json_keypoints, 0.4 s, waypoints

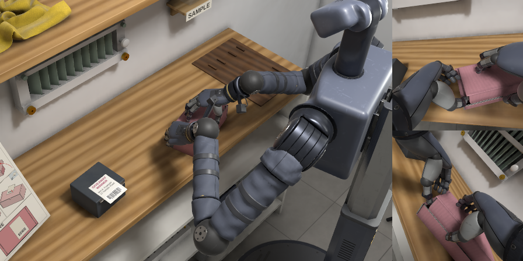R 452 -7 948, 18 8 -98, 90 39 20, 72, tips 15 4 125, 21 91 126, 4 90 126, -13 87 123, -28 88 109. L 461 76 939, 3 -48 -88, -99 -14 4, 46, tips 16 -17 124, 21 -77 126, 4 -78 125, -13 -78 122, -27 -80 109. Base. Camera -164 1223 2268, 33 -63 -70, -87 -50 5
{"right": {"points": [430.5, -17.5, 1065.9, 411.1, -25.3, 939.2, 493.6, 10.4, 957.5], "thumb": [15.0, 3.5, 125.2], "index": [21.0, 90.7, 126.5], "middle": [3.7, 89.9, 126.0], "ring": [-12.6, 86.8, 123.1], "little": [-27.8, 88.3, 108.8]}, "left": {"points": [457.6, 133.5, 1044.3, 428.9, 71.7, 940.1, 493.8, 80.8, 937.5], "thumb": [15.7, -16.7, 124.3], "index": [21.1, -77.1, 125.5], "middle": [4.0, -77.6, 125.3], "ring": [-12.5, -78.2, 121.7], "little": [-27.3, -80.1, 109.0]}, "base": [0.0, 0.0, 0.000]}

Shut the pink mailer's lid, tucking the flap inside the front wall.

{"right": {"points": [409.8, -26.6, 1047.6, 391.2, -34.4, 917.2, 487.8, 7.5, 946.9], "thumb": [15.1, -4.5, 124.1], "index": [21.0, 100.7, 124.5], "middle": [3.8, 98.8, 124.8], "ring": [-12.6, 98.8, 121.1], "little": [-27.6, 99.0, 105.0]}, "left": {"points": [458.2, 139.2, 1072.6, 430.6, 78.8, 967.5, 495.1, 87.9, 965.5], "thumb": [12.8, -17.0, 124.9], "index": [20.9, -77.2, 125.5], "middle": [3.9, -77.0, 125.4], "ring": [-12.6, -78.1, 121.7], "little": [-27.3, -80.0, 109.0]}, "base": [0.1, 0.0, 0.000]}
